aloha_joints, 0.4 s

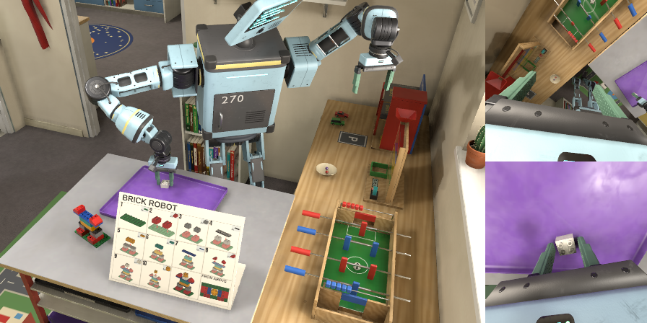R joints 86 86 -114 136 -125 62 79, 231 -371 24, -1 0 -100, -34 -94 0, 44. L joints -11 143 39 76 134 -98 20, 473 354 512, 0 0 -100, 0 -100 0, 110. Torso joints 479. Base. Camera 1686 -427 1175, -78 21 -59, 24 97 3
[-0.198, 2.494, 0.682, 1.328, 2.345, -1.717, 0.354, 1.00, 1.509, 1.510, -1.995, 2.370, -2.188, 1.084, 1.370, 0.40, 0.479, 0.000, 0.000, 0.000]

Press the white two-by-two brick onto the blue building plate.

[-0.198, 2.494, 0.682, 1.328, 2.345, -1.717, 0.354, 1.00, 1.509, 1.510, -1.995, 2.371, -2.188, 1.084, 1.371, 0.00, 0.479, 0.000, 0.000, 0.000]
